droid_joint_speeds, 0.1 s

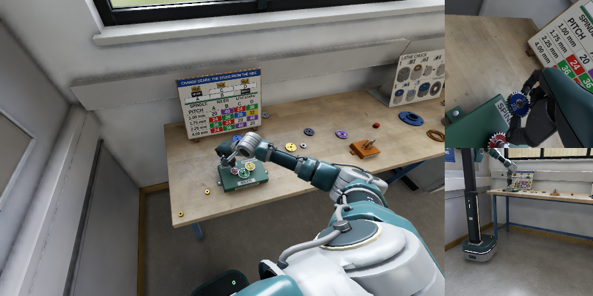R joints 22 51 -42 94 44 -44 14, 539 -241 926, 1 0 -100, 95 32 1, 22, tips 17 22 106, 17 72 107, 6 45 63, -10 43 56, -22 42 51. Torso joints 886. Base. Head -25 51. Camera 122 -37 1601, 57 -26 -78, -42 -91 0

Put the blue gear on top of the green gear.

[-0.51, 0.64, 0.19, 0.50, 0.14, 0.29, 0.18, 0.93, 0.000, 0.000, 0.000, 0.000, 0.000, 0.000, 0.000, 0.000, 0.000, 0.000, 0.000, 0.000, 0.000, 0.000, 0.000, 0.000, 0.000, 0.000, 0.00, 0.00, 0.00]
